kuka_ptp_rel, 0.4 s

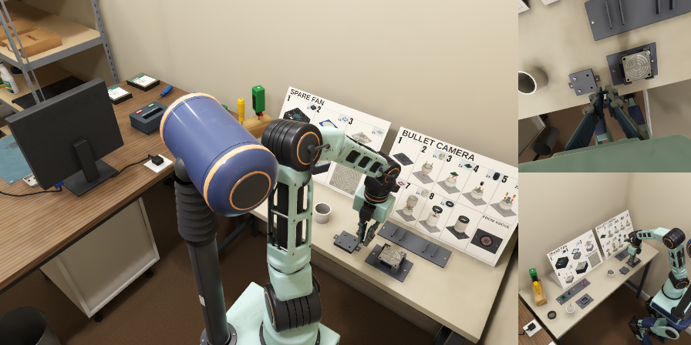R joints -50 19 -63 122 23 51 -23, 411 -28 83, 1 0 -100, -5 -100 0, 8. Torso joints 249. Base. Camera -381 -215 1008, 61 44 -66, 58 -82 -1

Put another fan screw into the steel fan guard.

PTP_REL {A1 14.25, A2 2.27, A3 0.98, A4 -2.50, A5 1.92, A6 1.39, A7 -13.72}
GRIP(5.3)
